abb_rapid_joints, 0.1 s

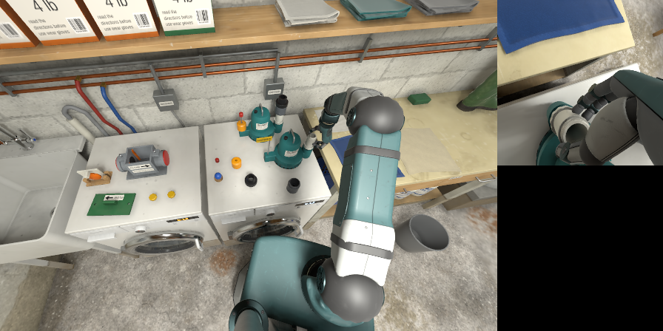R joints -3 56 75 49 128, 687 46 146, 36 49 -80, -46 -65 -60, 43, tips 15 17 124, 22 74 125, 4 77 125. Torso joints 792. Base. Head 15 58. Camera 7 190 879, 51 14 -85, 26 -97 0
MoveAbsJ [-2.6,55.9,74.9,48.9,128.4], vmax, fine, tool0;
g_MoveTo 43.2;
Set_thumb [15.5,17.3,124.3];
Set_index [21.8,73.9,125.3];
Set_middle [4.1,77.1,125.2];
Set_torso [791.6];
Set_base [0.0,0.0,0.0];
Set_head [15.0,58.0];

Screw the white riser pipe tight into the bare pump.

MoveAbsJ [-4.6,55.2,76.6,48.2,155.2], vmax, fine, tool0;
g_MoveTo 28.6;
Set_thumb [15.9,30.5,122.3];
Set_index [20.9,66.8,124.1];
Set_middle [4.1,71.1,124.0];
Set_base [-0.1,0.0,0.0];
Set_head [14.9,57.9];
